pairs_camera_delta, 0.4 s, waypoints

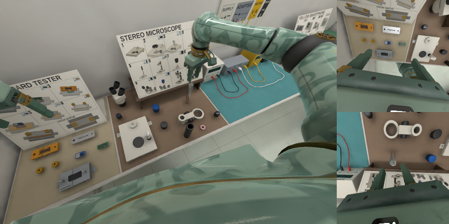R 124 -176 561, 0 53 85, -78 54 -33, 43. L -426 19 335, -1 51 86, 96 -24 15, 110. Base. Camera 604, 0 -52 -85

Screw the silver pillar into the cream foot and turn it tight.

R: position x=-1 y=+43 z=+66 rotation rx=+0.3 ry=+0.1 rz=+0.0 | L: position x=+0 y=+0 z=+0
